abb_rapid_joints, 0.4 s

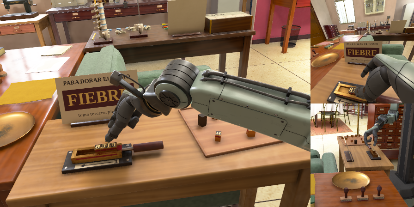R joints -51 9 90 -20 -51 80, 505 480 861, 10 63 -77, 99 -17 -2, 20, tips 19 28 149, 20 84 150, 8 51 86, -13 48 79. Torso joints 696. Camera -24 452 1213, 86 -15 -49, -21 -98 -7
MoveAbsJ [-50.8,8.6,90.0,-20.0,-50.8,80.3], vmax, fine, tool0;
g_MoveTo 20.3;
Set_thumb [19.2,28.1,148.7];
Set_index [19.9,84.2,150.2];
Set_middle [8.1,50.8,86.4];
Set_ring [-13.4,48.4,79.0];
Set_torso [696.3];

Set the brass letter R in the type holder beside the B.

MoveAbsJ [-36.0,1.5,99.6,-5.2,-50.9,59.6], vmax, fine, tool0;
g_MoveTo 20.1;
Set_thumb [19.3,28.5,149.1];
Set_index [19.9,83.6,150.0];
Set_middle [8.2,52.1,89.6];
Set_ring [-13.4,48.6,79.2];
